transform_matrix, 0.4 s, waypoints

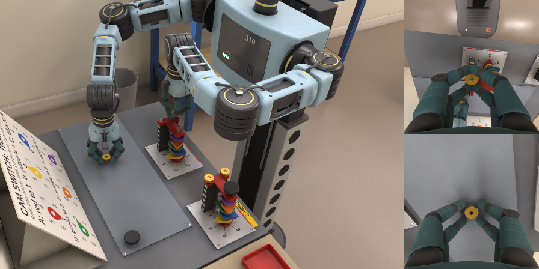R 493 -119 23, 0 0 -100, 91 -40 0, 18, tips 19 -17 131, 19 17 131, -19 17 131, -19 -17 131. L 286 -64 142, 0 0 -100, 1 100 0, 0, tips 19 3 130, 19 -7 131, -19 -4 131, -19 7 130. Camera 853 699 887, -50 -56 -65, -79 60 9
right matrix: 0.403 0.915 0.003 0.493 0.915 -0.403 -0.002 -0.119 -0.001 0.003 -1.000 0.023; gripper: 0.018; thumb: 0.019 -0.017 0.131; index: 0.019 0.017 0.131; middle: -0.019 0.017 0.131; ring: -0.019 -0.017 0.131
left matrix: -1.000 0.009 -0.005 0.286 0.009 1.000 0.000 -0.064 0.005 0.000 -1.000 0.142; gripper: 0.000; thumb: 0.019 0.003 0.130; index: 0.019 -0.007 0.131; middle: -0.019 -0.004 0.131; ring: -0.019 0.007 0.130

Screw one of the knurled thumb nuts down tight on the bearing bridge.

right matrix: 0.404 0.915 0.003 0.493 0.915 -0.404 -0.002 -0.119 -0.001 0.003 -1.000 0.023
left matrix: -0.629 -0.778 -0.005 0.285 -0.778 0.629 -0.002 -0.063 0.005 0.003 -1.000 0.142; gripper: 0.005; thumb: 0.019 0.011 0.132; index: 0.019 -0.010 0.131; middle: -0.019 -0.010 0.131; ring: -0.019 0.011 0.130
